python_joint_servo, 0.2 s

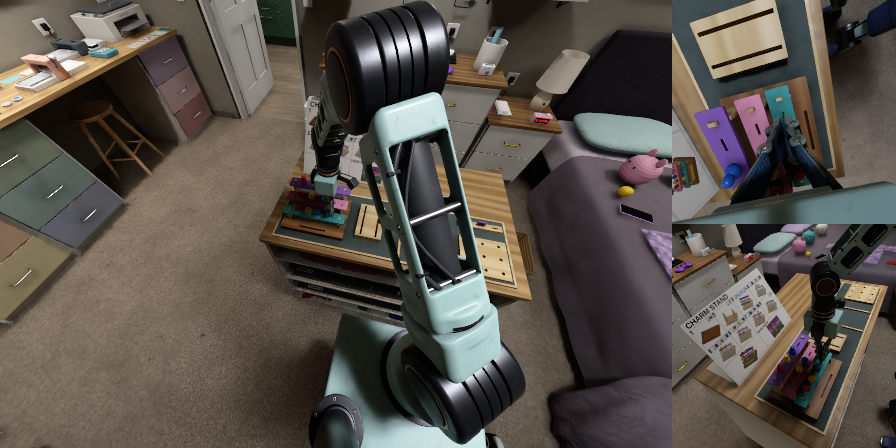R joints -41 41 -9 99 8 41 118, 454 285 109, 0 -1 -100, -100 0 0, 3. Torso joints 406. Base. Camera -11 152 730, 54 13 -83, 23 -97 0
arm.servo_j([-0.711, 0.707, -0.153, 1.736, 0.143, 0.711, 2.058])
arm.gripper.move(0.003)
torso.move(0.406)
base.move(0.000, 0.000, 0.000)

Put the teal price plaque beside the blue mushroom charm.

arm.servo_j([-0.707, 0.711, -0.150, 1.739, 0.146, 0.702, 2.054])
arm.gripper.move(0.000)
